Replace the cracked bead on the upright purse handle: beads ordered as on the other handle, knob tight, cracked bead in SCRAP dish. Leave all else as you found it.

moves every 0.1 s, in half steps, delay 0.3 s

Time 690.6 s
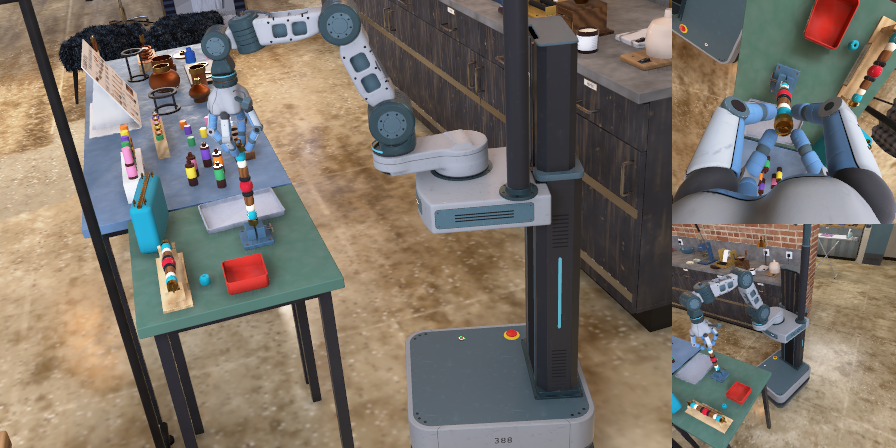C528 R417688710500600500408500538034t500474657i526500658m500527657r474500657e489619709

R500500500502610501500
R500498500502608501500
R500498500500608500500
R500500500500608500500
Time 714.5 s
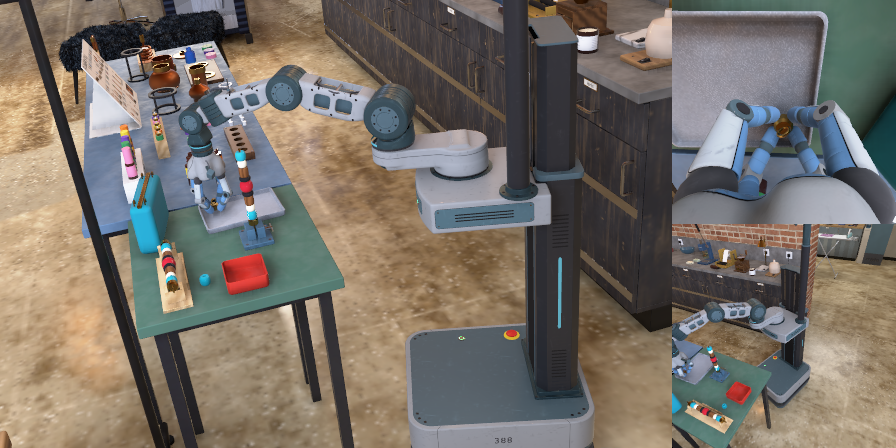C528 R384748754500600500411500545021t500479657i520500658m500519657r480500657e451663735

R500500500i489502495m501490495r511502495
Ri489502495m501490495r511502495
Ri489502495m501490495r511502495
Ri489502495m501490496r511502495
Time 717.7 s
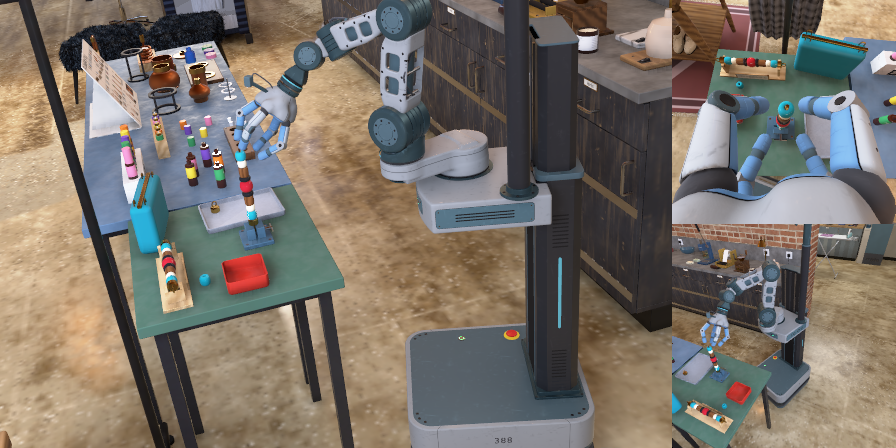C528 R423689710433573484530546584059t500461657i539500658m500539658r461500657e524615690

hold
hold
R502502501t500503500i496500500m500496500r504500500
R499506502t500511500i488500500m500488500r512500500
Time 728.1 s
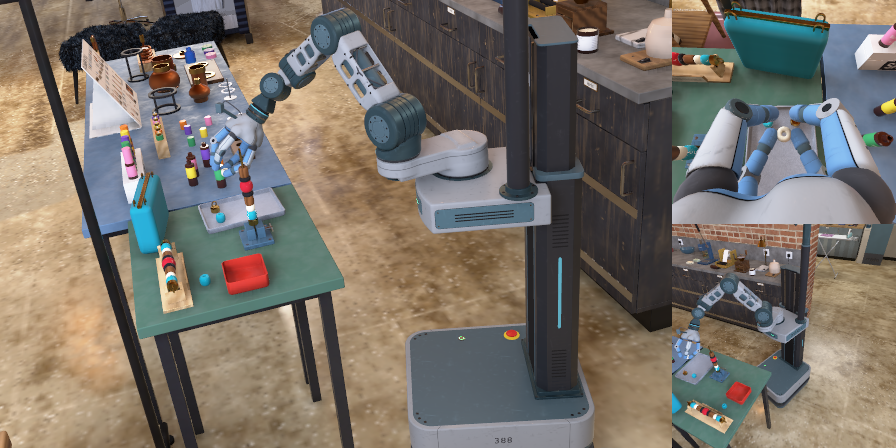C528 R395720751433571478526550582029t500477657i523500657m500525658r475500658e485631733

R496566512e481546523
R499556504502500501500r516500493e487540513
R499546502m500483493e487528513
R500532500e492520507
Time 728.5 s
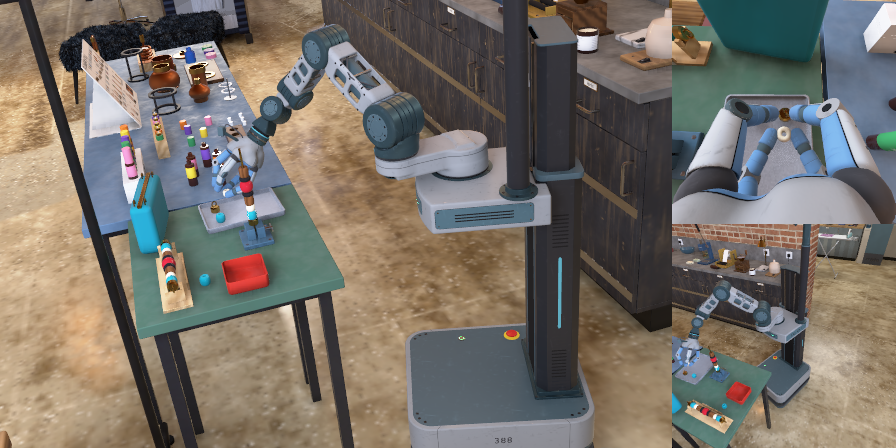C528 R392738756433571477525550583029t500477657i523500657m500525658r475500658e478643744

R501516498r517500493e497508500
Rm500482492
hold
R500502500
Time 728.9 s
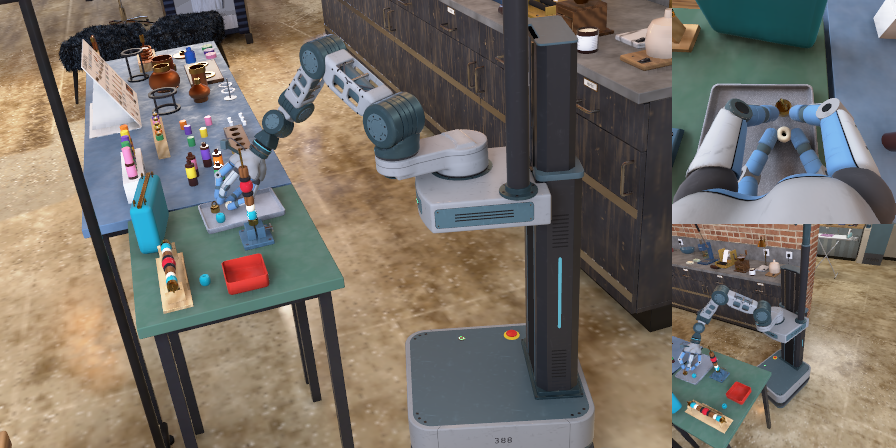C528 R392746757433570477524550583028t500477657i523500657m500525658r475500658e475650746

Rt500494500i506500500m500488492r512500493
R500500500t500485500i515500500m500498494r501500495
R497500500i514500500m500501494r499500495
R497498500m500502496r497500496
Rm500504498r496500498
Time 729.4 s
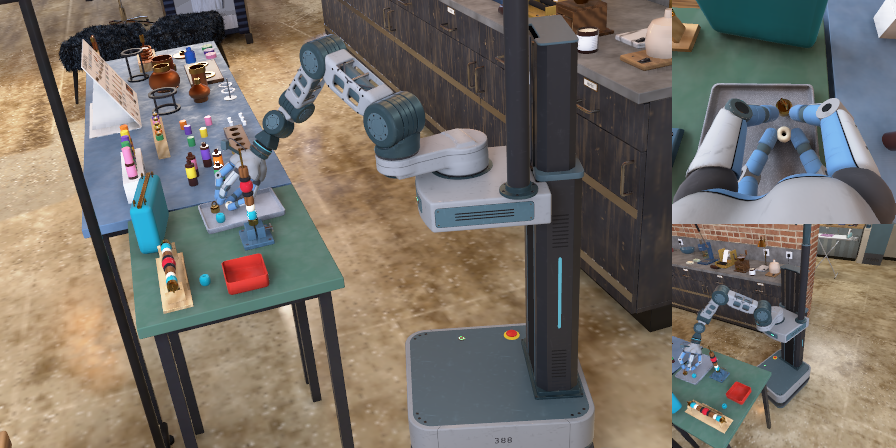C528 R392747757433570478525550583031t500475657i526500657m500525657r475500657e475650746

R498496499m500505500r495500499
Rm500506501r494500501
R498498499m500507504r493500503
R498498499m500506504r494500504
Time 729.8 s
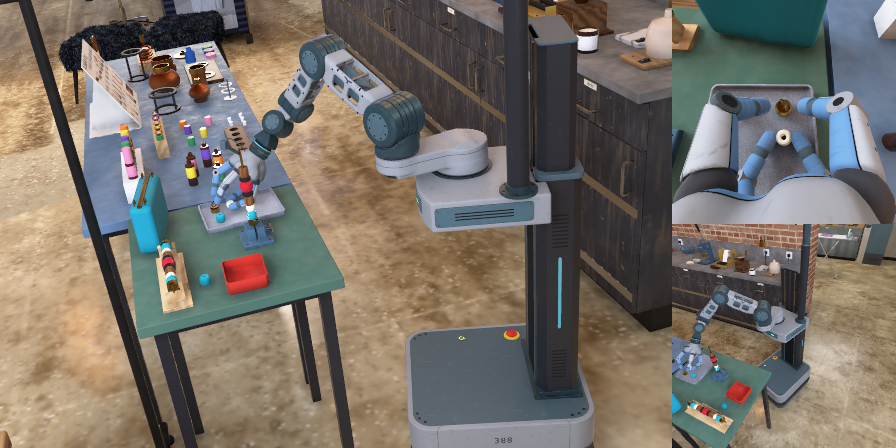C528 R392746757433571478525550583046t500463657i537500657m500528653r471500653e475650746

R500494500m500505503
R503490500m500503502r497500502
R514470496r497500502
R527446488r499500501
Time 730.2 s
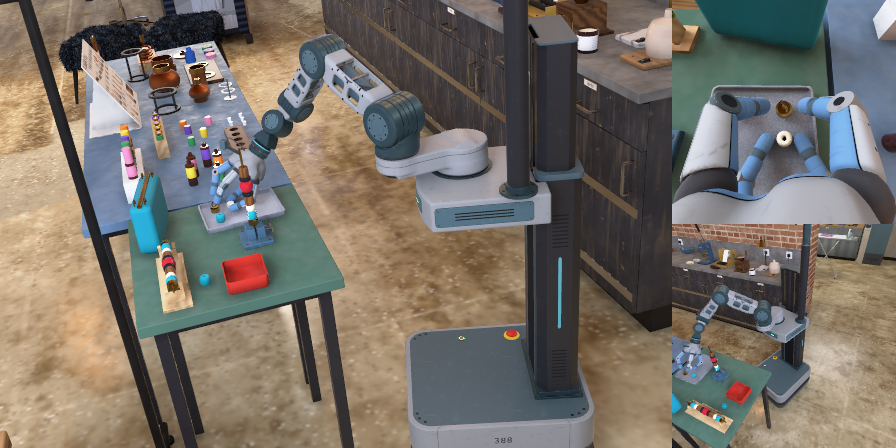C528 R392746757433571478525550583054t500462657i538500657m500536656r464500656e475649746

R546438468500502500500
R561442449
R567444438498502499500r501500499
R568444437498504499500
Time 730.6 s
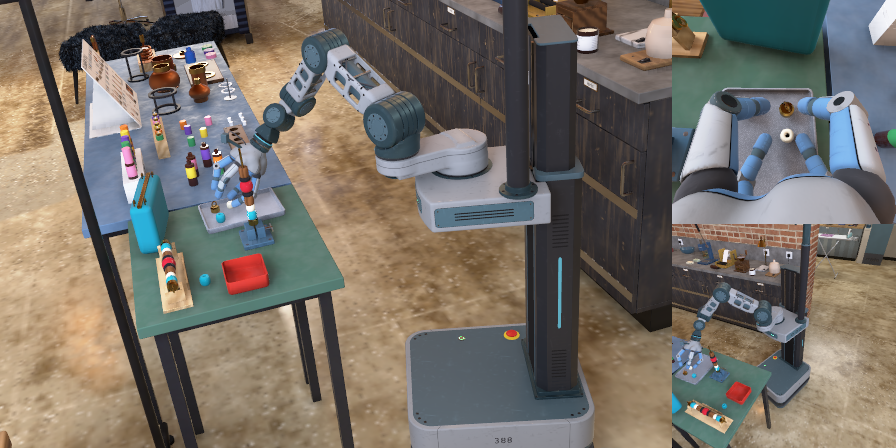C528 R395739756433570478525550583056t500462657i538500657m500538658r461500658e478644744

R569446435
R569446435500502500500
R567444435500502500500
R562442432498502499500
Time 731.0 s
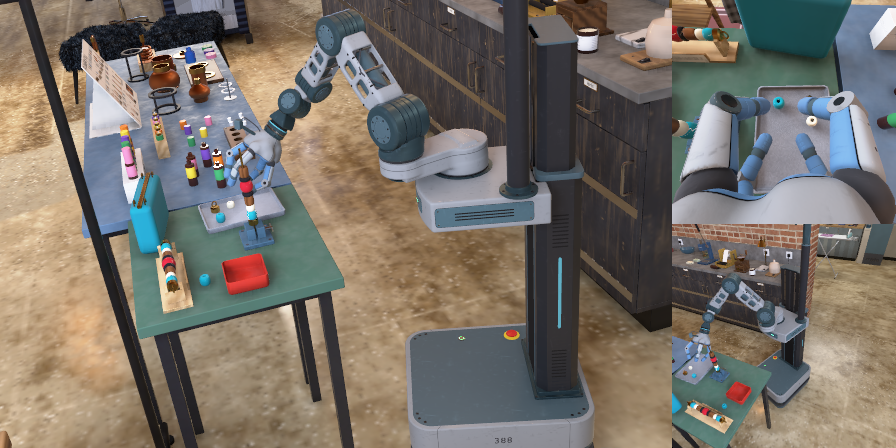C528 R408727744432570479527550582056t500462657i538500657m500538658r462500657e489630731

R556442427500502497500e571466401
R545442424500502497500
R527440422498502499500
R502444427498504499500
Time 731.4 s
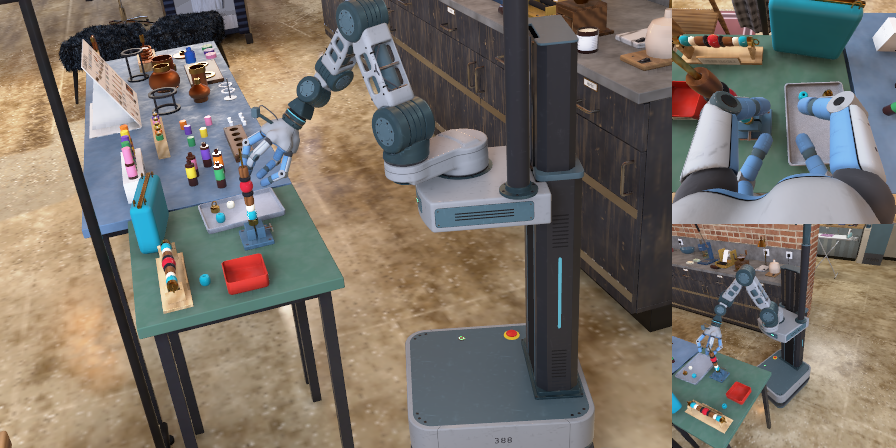C528 R422715730431570481529550582056t500462657i538500657m500538658r463500657e503619714

R466462447
R434480471500502500500
R432494486
R450498489
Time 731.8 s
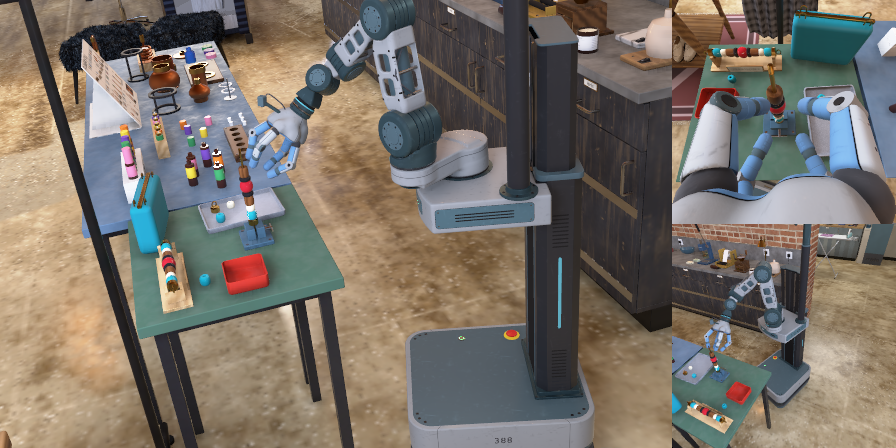C528 R428703714431571483531550581056t500462657i538500657m500538658r463500657e517615694

R476500491
R491500498
hold
hold
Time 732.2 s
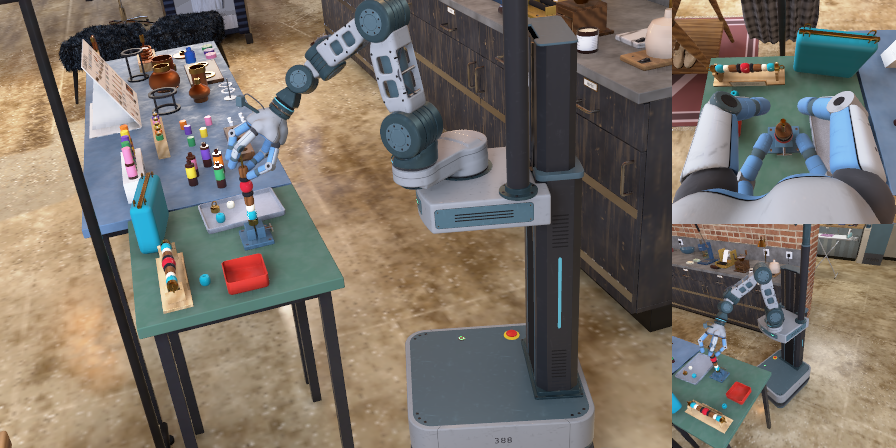C528 R415701709431571483532550581056t500462657i538500657m500538658r463500657e512616695

hold
R502502501t500512500i488500500m500488500r511500500
R502504501
R500504500t500511500i488500500m500488500r511500500
Rt500503499i495500498m500495498r504500499
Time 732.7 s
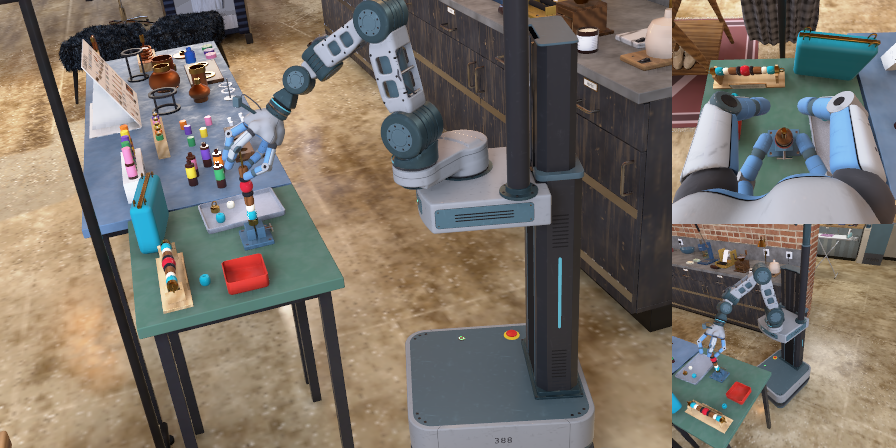C528 R415701709431571483532550581056t500462657i538500657m500538658r463500657e512616695

Rt500503498i494500497m500492496r507500497
Rt500505497i491500495m500488494r511500495
hold
Ri495500498
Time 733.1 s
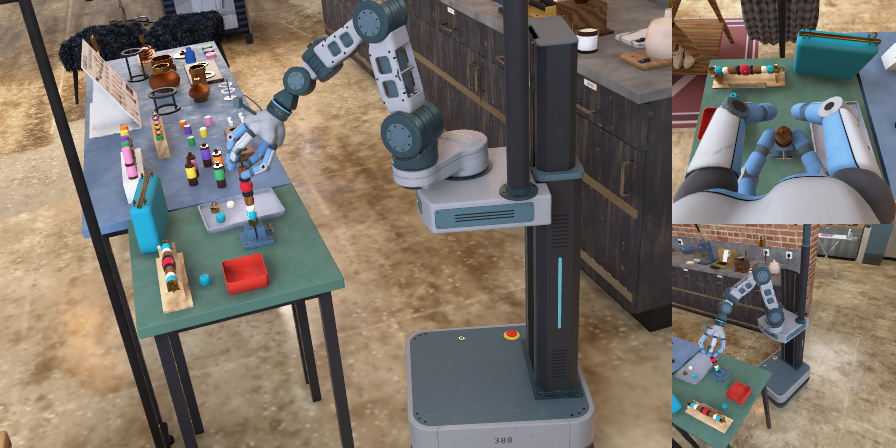C528 R415701709431571483532550580035t500474657i526500657m500528658r471500658e512616695

hold
R500496500
R500476500
R499450502
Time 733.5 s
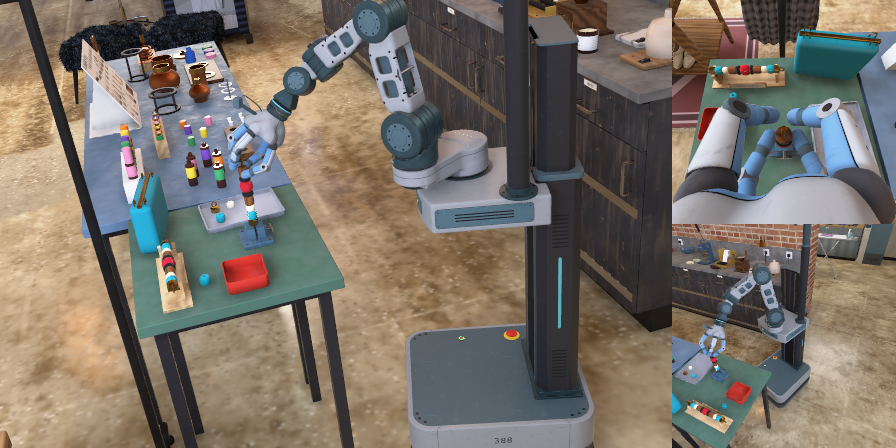C528 R415701709431571483532550581029t500479655i518500653m500527657r472500657e512616695

R500420500
R498402503
R489404517
R480426538500498500500
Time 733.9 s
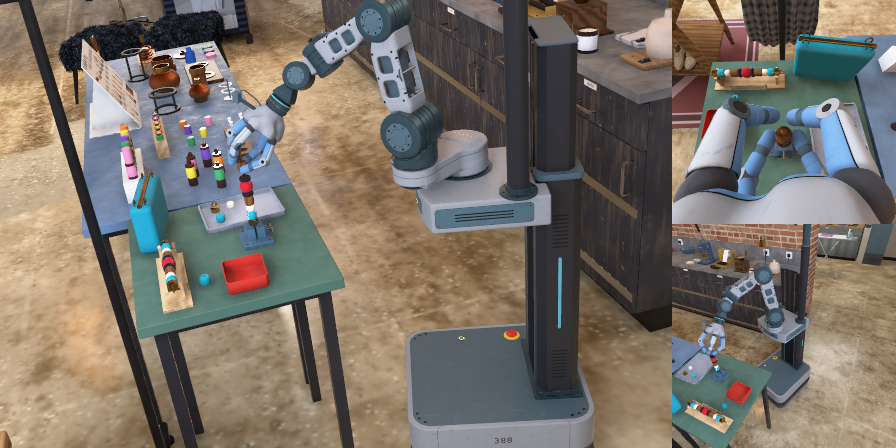C528 R415696709431571483532550581029t500479655i518500653m500527657r472500657e514615693

R466476565500494500500
R458528579498492499500
R459568574498492499500
R468588559499494502500
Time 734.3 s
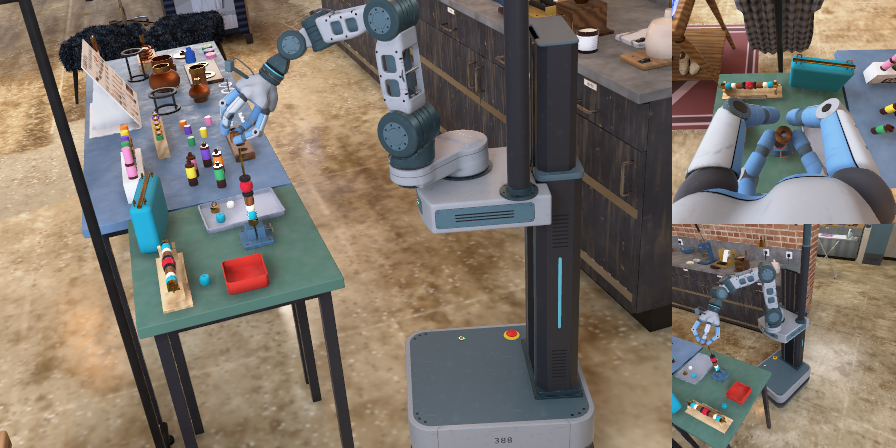C528 R413677713431571483531550581028t500479655i517500653m500527656r472500657e517614692

R479598542500494503500
R484606533502494501500
R488610528500494500500e449540554
R487610526500494500500
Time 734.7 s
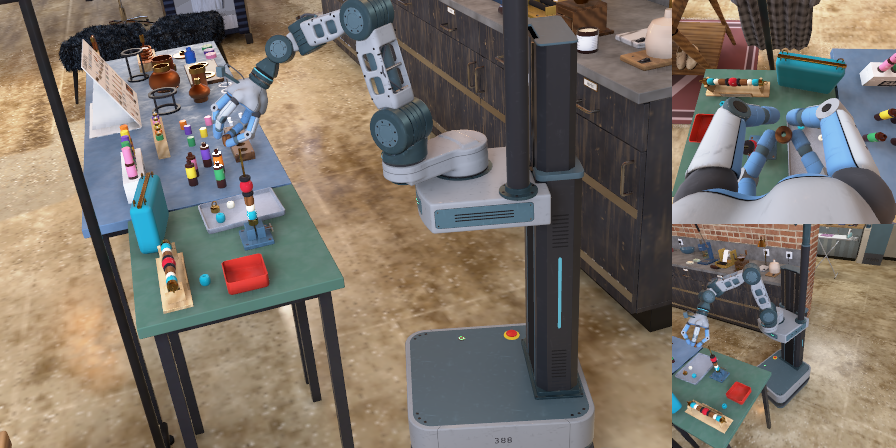C528 R404691728433571479527550582028t500479655i517500653m500527656r472500657e500619711

R487610526502494501500
R488608528502494501500
R490604525500494500500
R491594518500496500500
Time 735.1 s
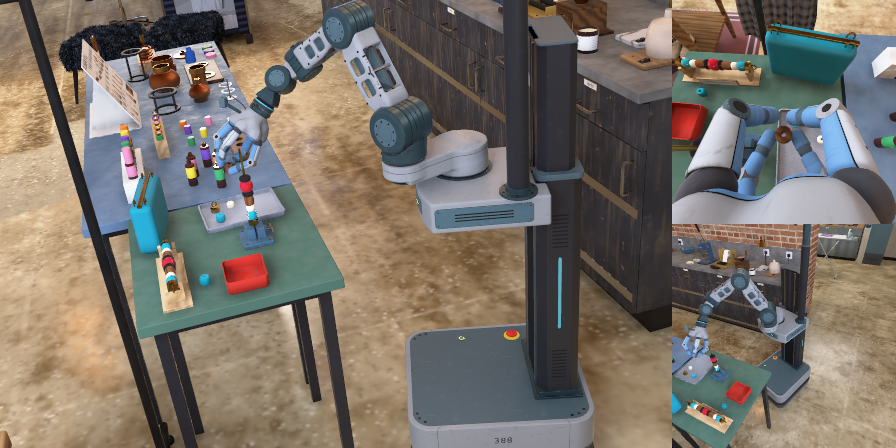C528 R402711734434571476523550583028t500479655i517500653m500527656r472500657e492625720

R493580512
R497566508
R500554503
R502544501
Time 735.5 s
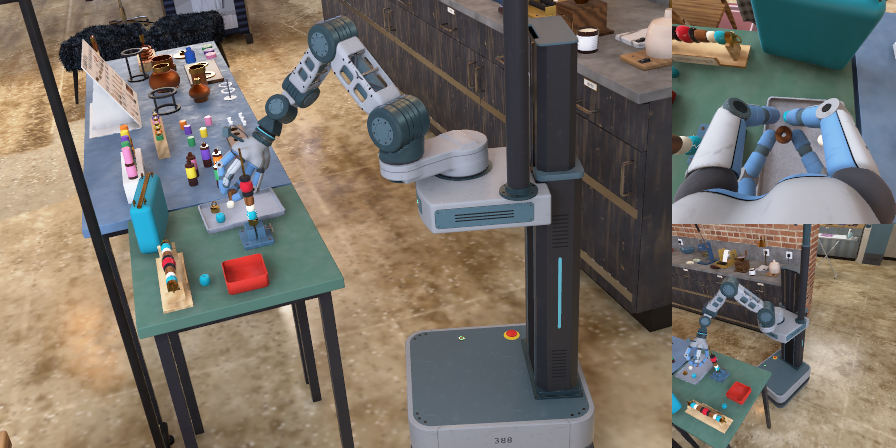C528 R399733739435571473519550584028t500479655i517500653m500527656r472500657e482637733

R500524500
R500508500
hold
hold
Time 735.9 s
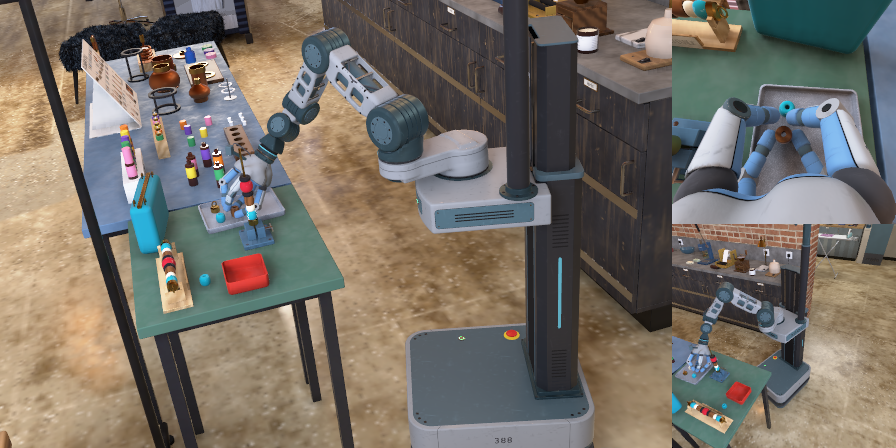C528 R399746740435571473519550584028t500479655i517500653m500527656r472500657e477645738

hold
hold
hold
R500498500m500490496
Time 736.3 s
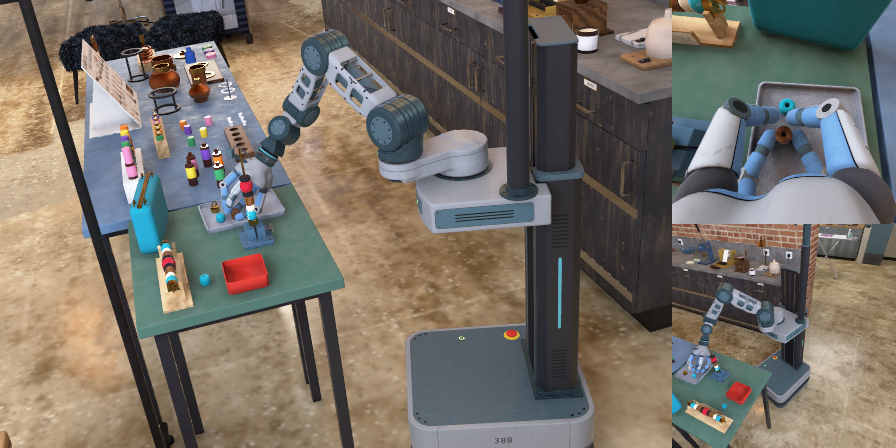C528 R399746740435571473519550585028t500479655i517500653m500527656r472500657e477645738

R498496499t500496501i505500502m500495498r505500498
R497496498t500487503i515500504m500505500r495500500
R497496498t500481503i522500504m500513501r488500501
R500490500t500483502i520500503m500514501r487500501
R504480501m500512501r489500501
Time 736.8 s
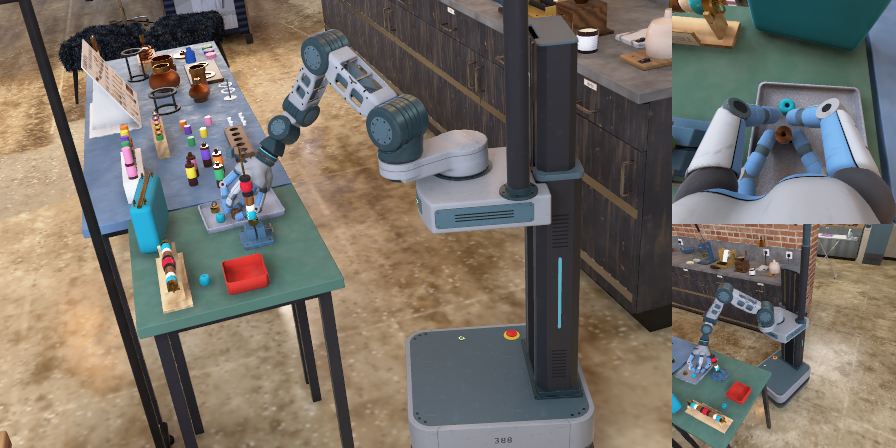C528 R399746740435571473519550584029t500479655i518500653m500527656r472500657e477644738

R518458499m500506500r495500500
R538438494500502500500t500499500m500502500
R558430485500504500500e558442459
R570430479500506500500e569442445
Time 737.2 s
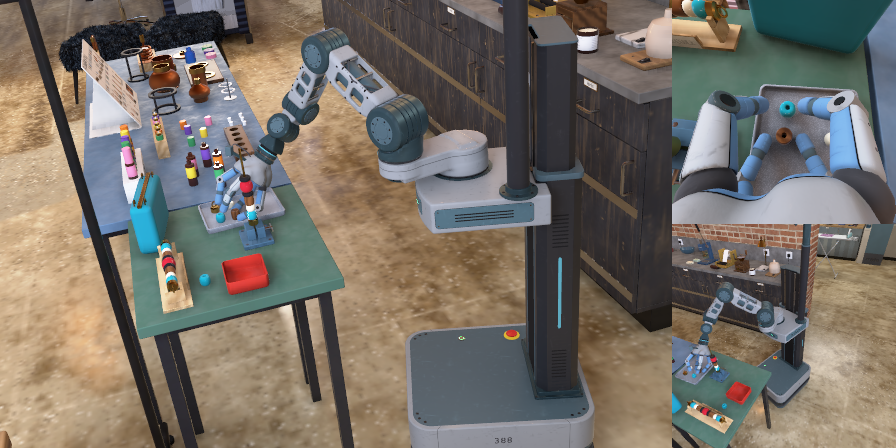C528 R399744739435571473519550585061t500459658i539500657m500540658r460500658e478643737

R577432474500506500500
R578432470500504500500
R571434465498506499500
R565434454498506499500
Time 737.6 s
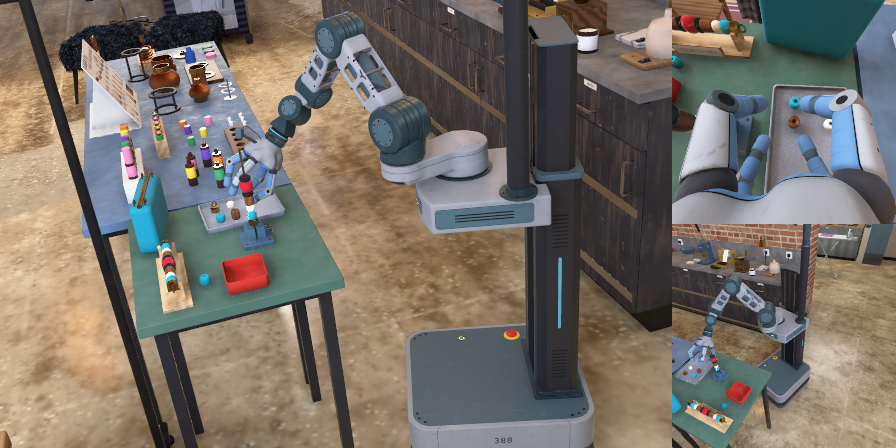C528 R410730737434571475522550584064t500458658i541500657m500542657r459500657e489631729

R557436438498506499500
R542440428498506499500
R511450425498506499500
R480462428500506500500
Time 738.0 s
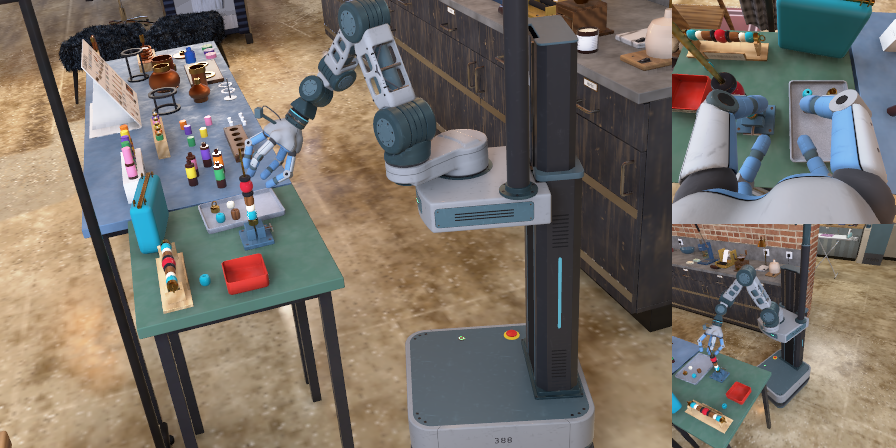C528 R425715730432570479526550583064t500458658i541500657m500542657r459500657e505620714

R450482447500506500500
R432498466500504500500
R435504482
R450502489
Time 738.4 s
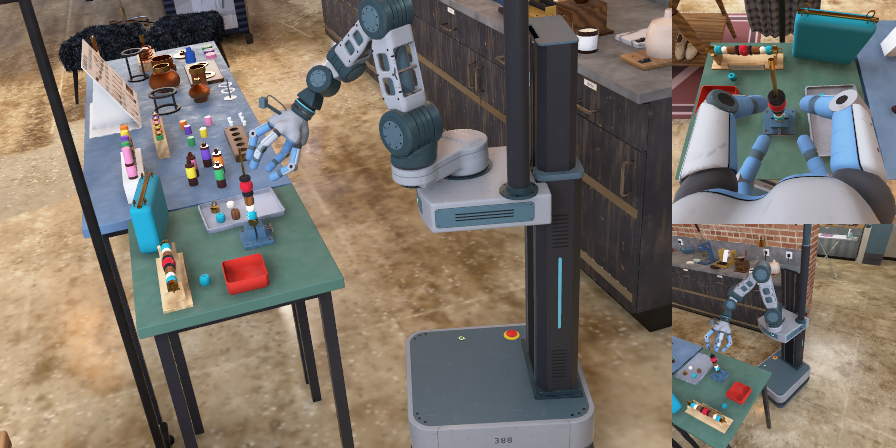C528 R428705714431570482530550581064t500458658i541500657m500542657r458500657e515615696

R477500494
R493500499500502500500
hold
hold
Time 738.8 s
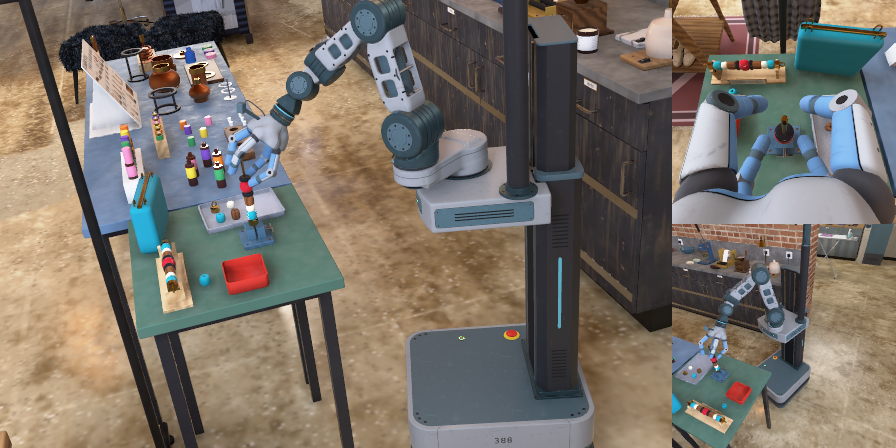C528 R415705709431571483531550581064t500458658i541500657m500542657r458500657e510616696

hold
R499504502t500512500i488500500m500488500r512500500
hold
R500504500t500513500i488500500m500488500r512500500
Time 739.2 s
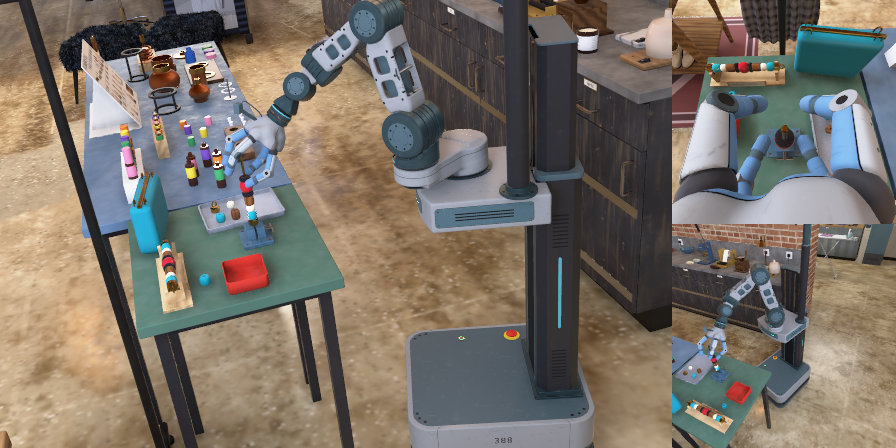C528 R415705709431571483532550580064t500458658i541500657m500542657r458500657e510616696

Rt500503499i497500499m500496499r503500499
R502500501t500503498i495500497m500494497r506500497
Rt500504497i492500496m500489495r511500495
Ri491500496m500489495
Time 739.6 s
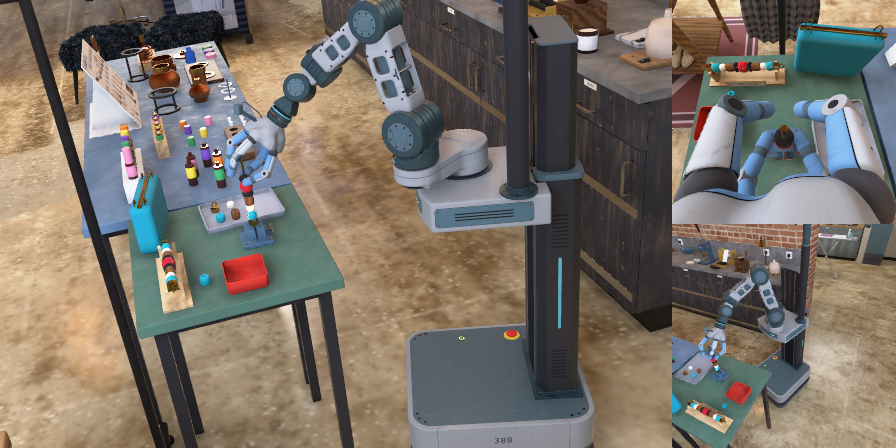C528 R415706709431571483532550580042t500472658i530500657m500532658r468500658e509616696

hold
Ri497500499
R500496500
R500476500
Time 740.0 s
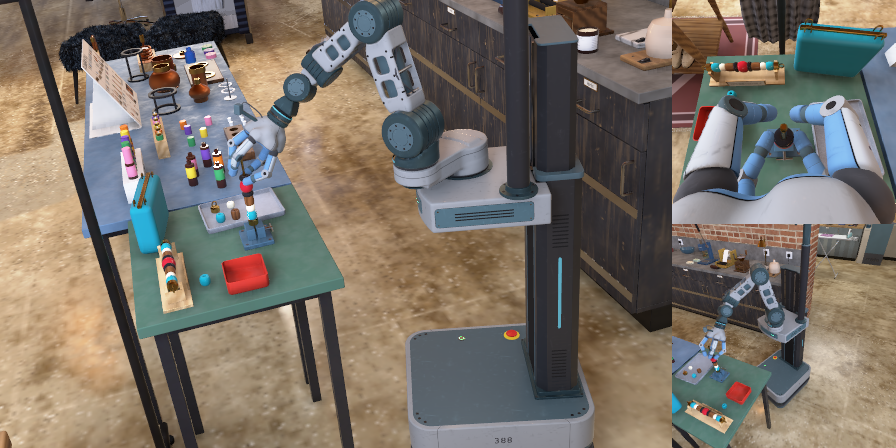C528 R415705709431571483532550580036t500475655i522500653m500530656r469500657e509616696

R500450500
R500422500
R500402500
R496394505
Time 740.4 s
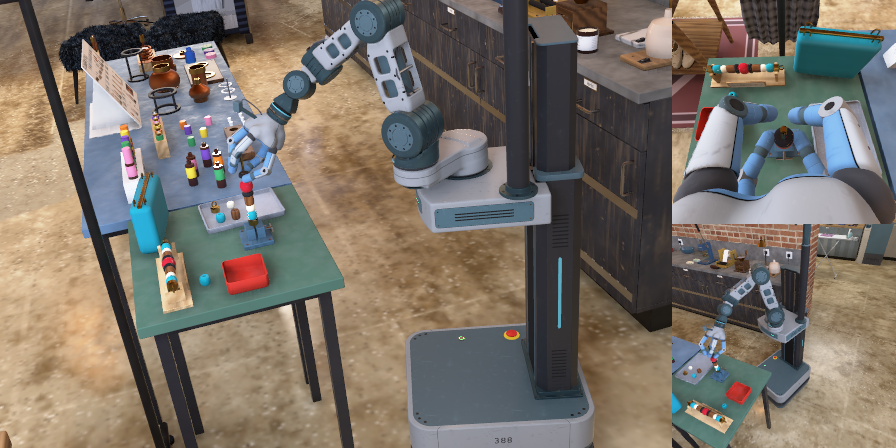C528 R415702709431571483532550580036t500475655i521500653m500530656r469500657e510616696

R490402515
R474448546500498500500
R457502576500496500500
R452546582500494500500
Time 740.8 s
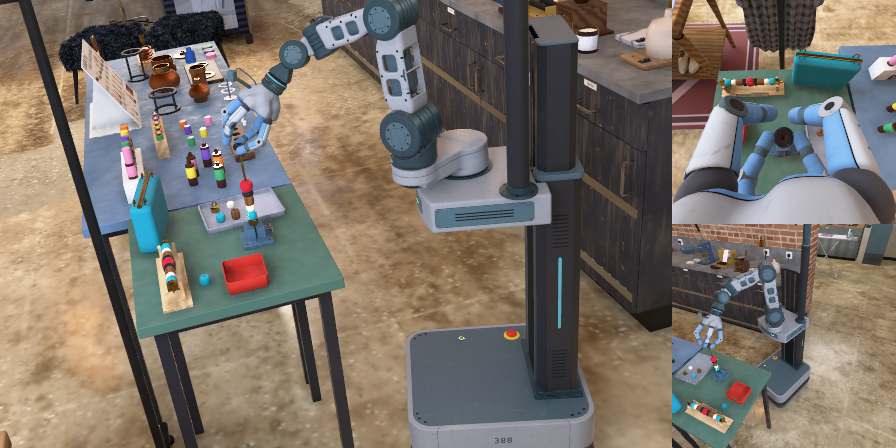C528 R414679710431571484532550580036t500475655i521500653m500530656r469500657e518614691

R460570573499494502500
R472588552499496502500e443526562
R479600539499496502500e449532554
R484606530502496501500
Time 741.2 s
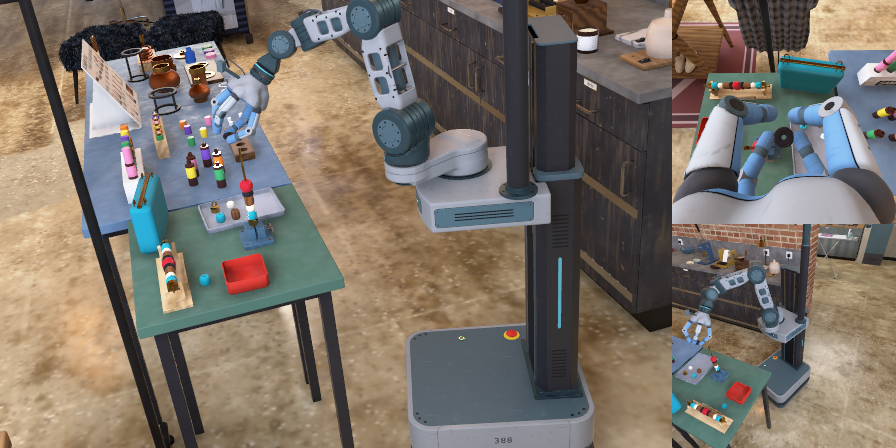C528 R406684724432571482530549582036t500475655i521500653m500530656r469500657e509615701

R485606532502496501500
R486608530
R485606529500498500500
R489600524500496500500
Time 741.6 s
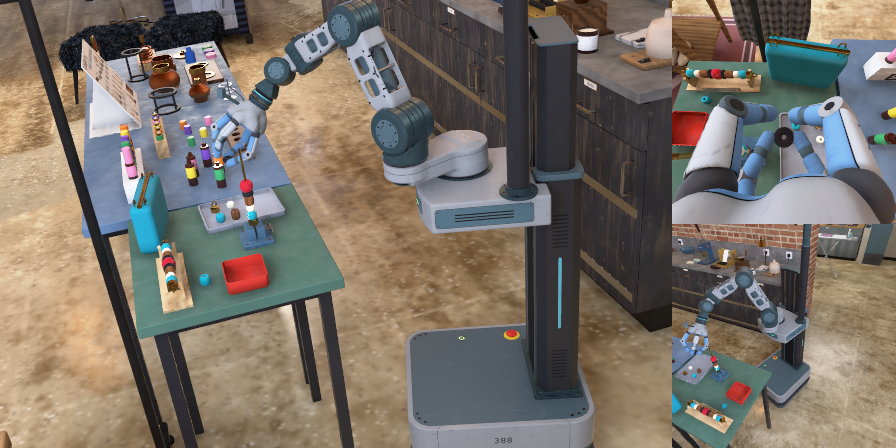C528 R401707733433571479527550583036t500475655i521500653m500530656r469500657e494623717

R489592520
R494578513
R498564506
R500552503e484536513
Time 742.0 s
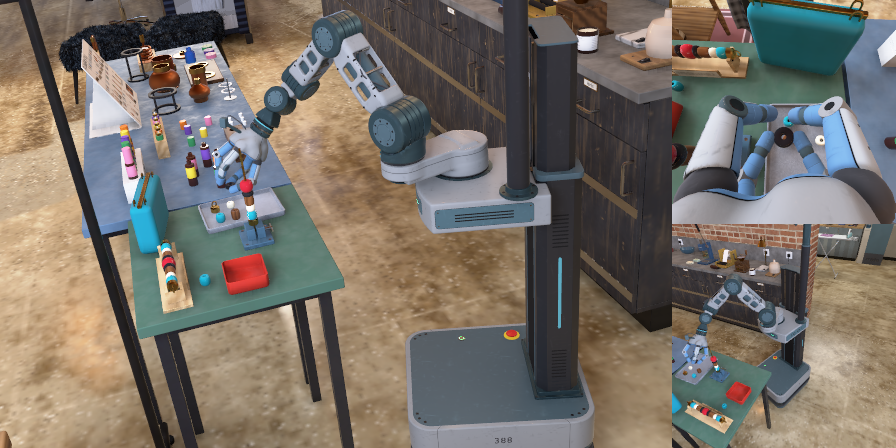C528 R399726738433571477525550583036t500475655i521500653m500530656r469500657e486631726

R502544501e488530508
R501526498
hold
hold
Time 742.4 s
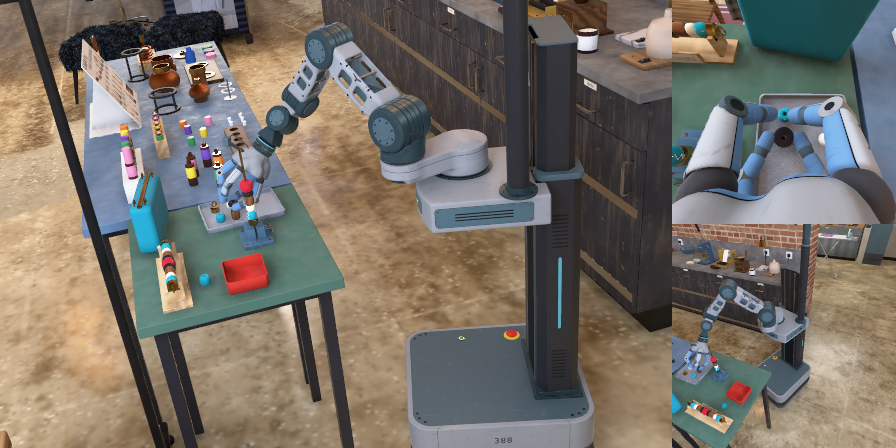C528 R398739740433571477525550583036t500475655i521500653m500530656r469500657e480639732

hold
hold
hold
hold
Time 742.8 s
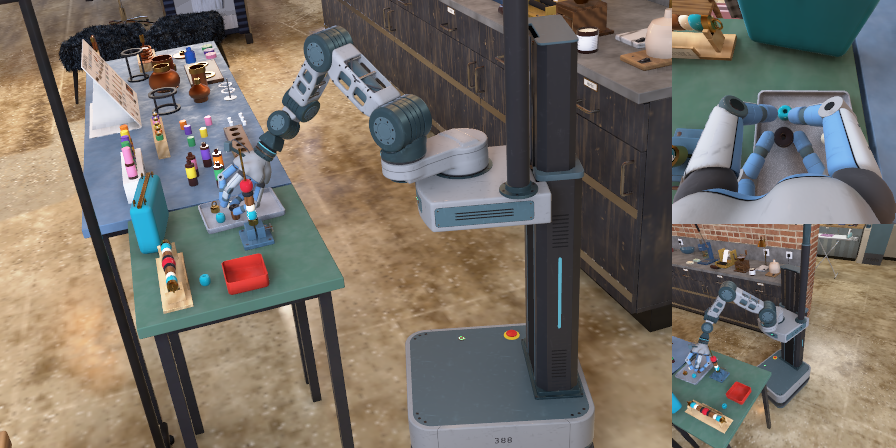C528 R398741739433571478525550583036t500475655i521500653m500530656r469500657e479641733

Rt500499500i502500501m500492497r509500497
R498498499t500492502i510500503m500500499r501500499
R497496498t500484503i519500504m500510501r491500501
R496496499t500482502i521500503m500513501r487500501
R497496500i516500502m500513501r487500501
R500494500t500494500m500508501r492500500
R504480501m500503500r497500500
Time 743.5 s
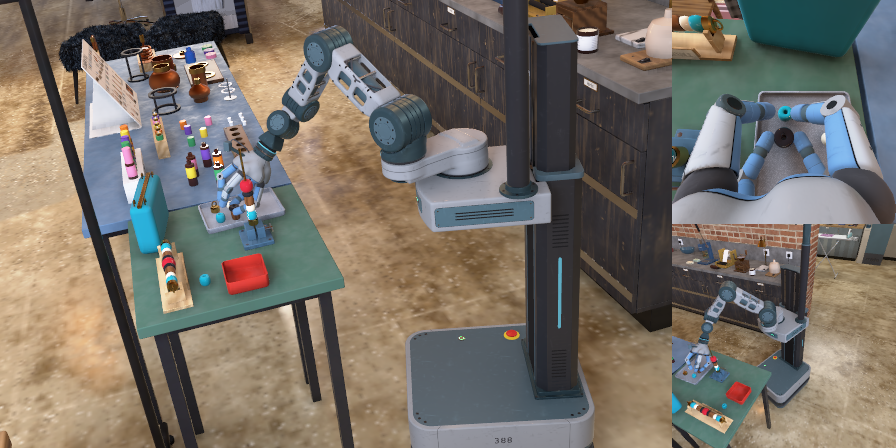C528 R398741739433571478525550583045t500468656i528500656m500533656r467500657e479641733

R516464500
R539450493
R564440484500502500500
R580440477500504500500
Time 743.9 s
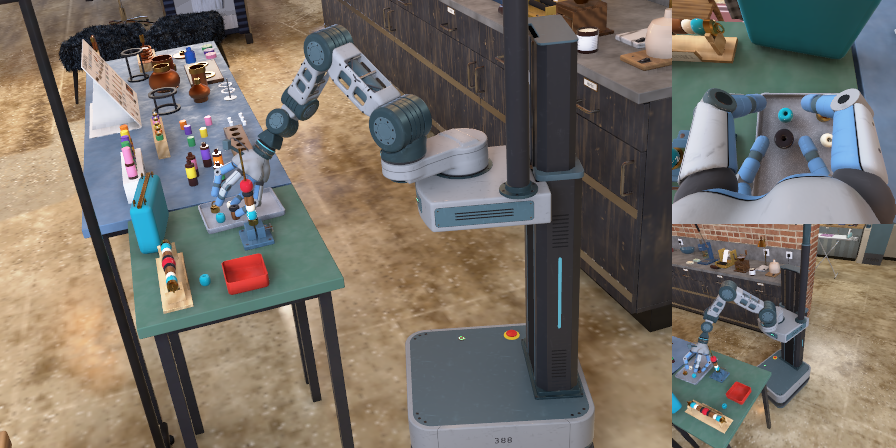C528 R398739739433571478525550583069t500456657i544500657m500544657r455500658e480640732

R586442472
R584446465498502499500
R579446455498504499500
R567446441
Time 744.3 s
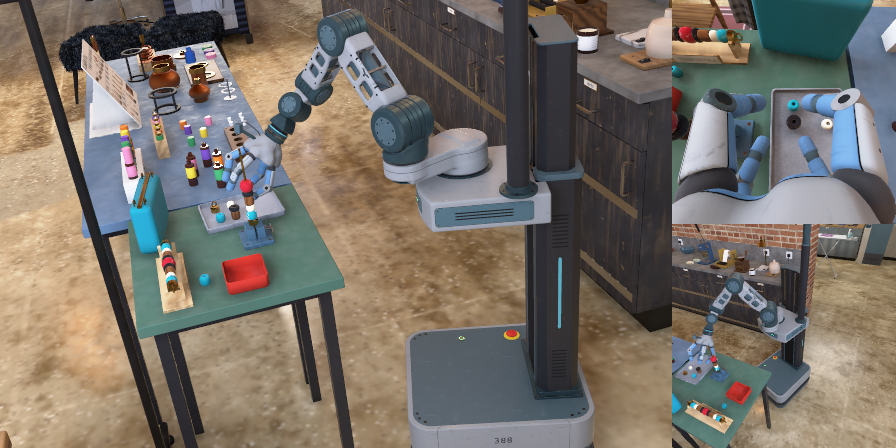C528 R410727737432570479526550583069t500456657i544500657m500544657r455500658e491629725

R551450426500504500500
R522460418498504499500
R489470420500504497500
R452486441
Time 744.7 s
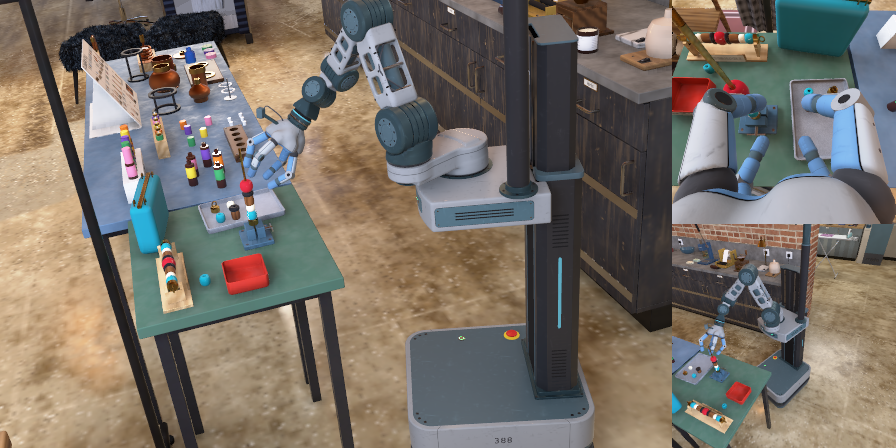C528 R427714725431570481529550582069t500456657i544500657m500544657r455500658e509617706

R431500465500502500500
R434506483
R452504490
R474500494
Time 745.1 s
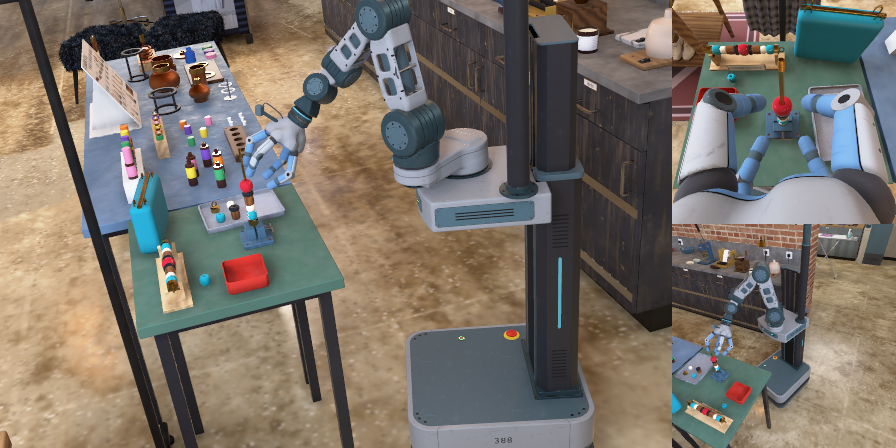C528 R425709712431571483531550581069t500456657i544500657m500544657r455500658e513615697

hold
hold
hold
hold
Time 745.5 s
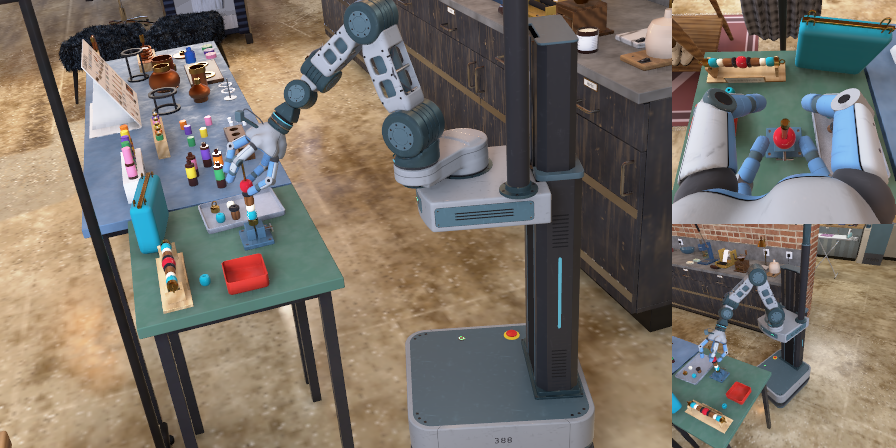C528 R414710709432571483532550581069t500456657i544500657m500544657r455500658e506617698

R500504500t500511500i488500500m500489500r512500500
hold
R500504500t500512500i488500500m500489500r512500500
Rt500502499i496500499m500496499r504500499
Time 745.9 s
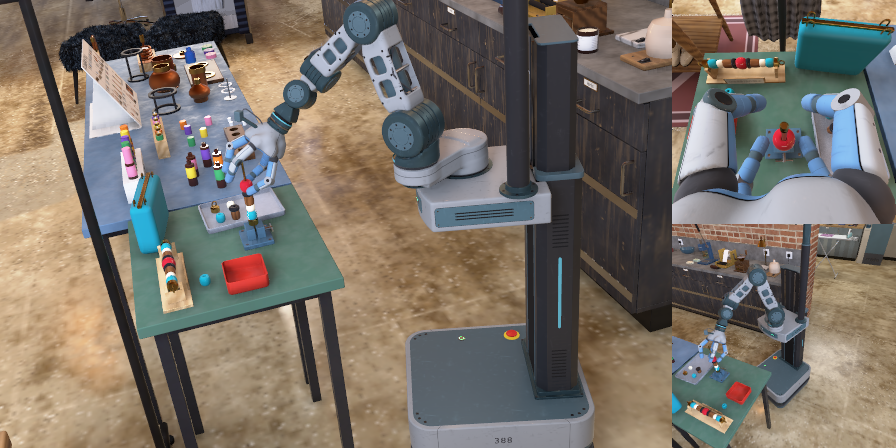C528 R414710709431571483531550581069t500456657i544500657m500544657r456500658e506617698

Rt500503498i494500497m500493497r507500497
Rt500504498i491500496m500489496r511500495
hold
Rt500503499
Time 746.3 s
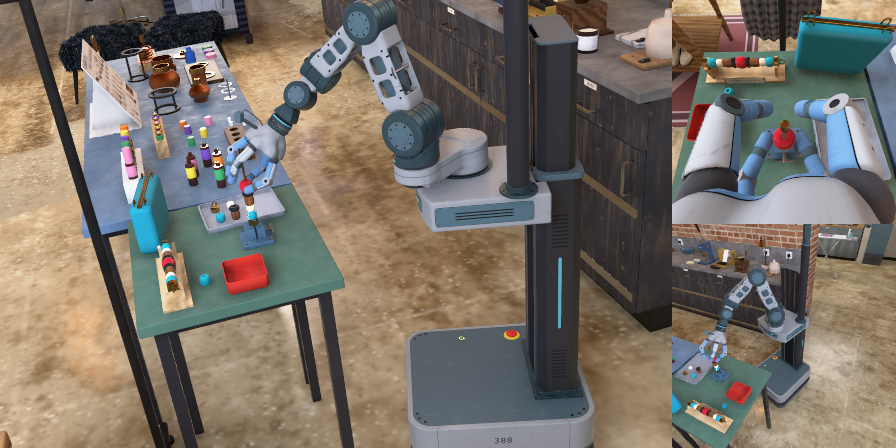C528 R414710709431571483531550581049t500467657i532500657m500535657r465500658e506617699

hold
R500496500
R502476501
R500452500
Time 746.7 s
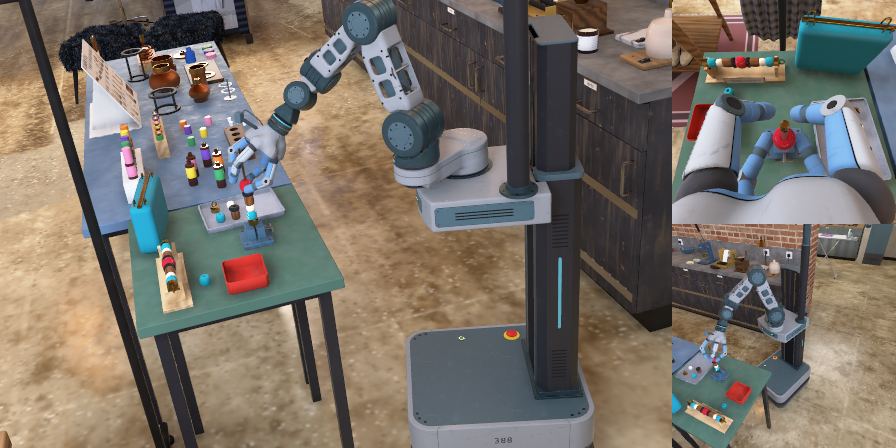C528 R414710709431571483531550581043t500472655i524500654m500534657r467500656e506617699

R500424500
R500404500
R500394500
R498392503
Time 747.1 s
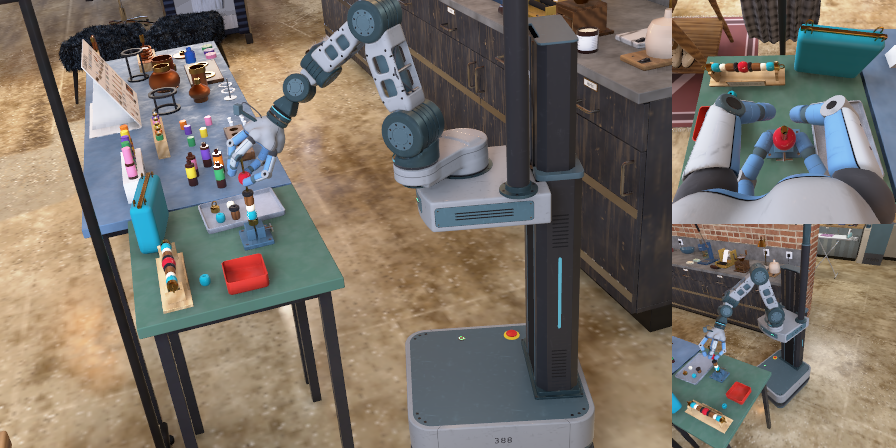C528 R414704709431571483532550581043t500472655i524500654m500534657r467500656e509616697

R493402518
R489424540
R479468568500498500500
R472510590500496500500
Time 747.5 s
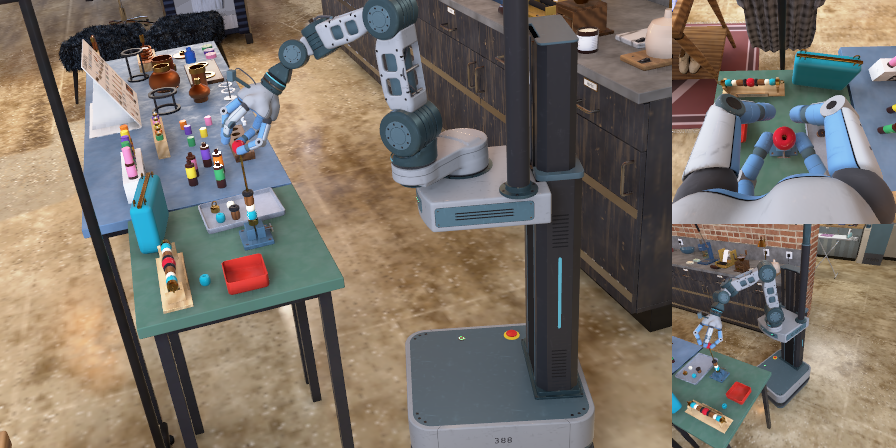C528 R414681709431571483532550581043t500472655i524500654m500534657r467500656e517614691

R470542596499496502500
R475558590499496502500e443520575
R481574572499496502500e449526567
R486588556500496500500
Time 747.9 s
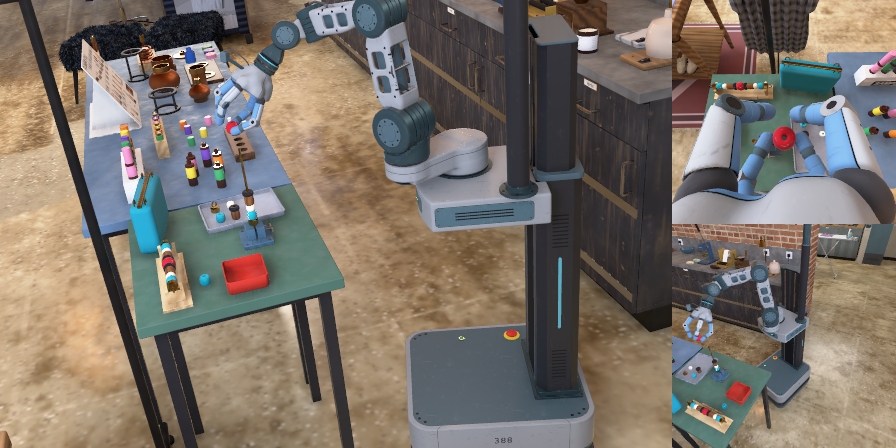C528 R409679727432571482530550581043t500472655i524500654m500534657r467500656e509615703

R487596546
R488600541500498500500
R490602538
R490602538500498500500
